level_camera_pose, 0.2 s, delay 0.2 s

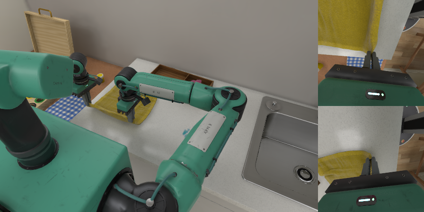R -140 694 621, -3 100 -6, -43 -6 -90, 5. L -355 691 728, -3 100 -6, -50 -7 -86, 4. Base. Camera 757, -2 71 71, 100 3 0
R465673405497600494457494410005 L411673432497600494450493414004 B500500500

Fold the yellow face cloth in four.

R474664420492599485457483411007 L420664447492599486451484414001
